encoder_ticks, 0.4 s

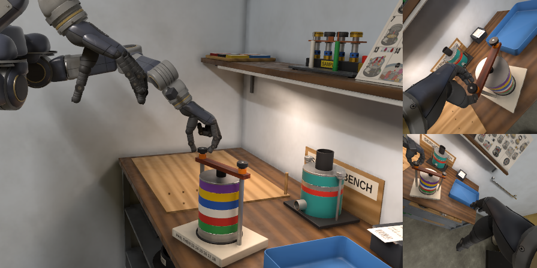R joints 103 97 -45 101 104 -95 7, 339 -431 474, 0 0 -100, 100 0 0, 96, tips 15 -12 123, 21 106 124, 4 106 125, -13 107 122, -28 104 102. L joints 1 97 -97 70 65 -69 68, 581 -81 270, 0 0 -100, -99 14 0, 32, tips 15 -23 125, 24 -70 125, 6 -70 125, -10 -40 63, -22 -39 58. Torso joints 666. Base. Camera 379 -1206 589, 17 96 -24, 99 -17 2
3217,3150,1536,3200,3236,967,2127,96,15,-12,123,21,106,124,4,106,125,-13,107,122,-28,104,102,2061,3152,939,2850,2786,1264,2827,32,15,-23,125,24,-70,125,6,-70,125,-10,-40,63,-22,-39,58,666,0,0,2048

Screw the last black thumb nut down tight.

3216,3152,1537,3200,3237,967,2128,96,15,-12,123,21,106,124,4,106,125,-13,107,122,-28,104,102,1849,3141,906,2593,2791,968,3212,32,15,-23,124,24,-71,125,6,-71,125,-10,-40,66,-21,-39,59,665,0,0,2048
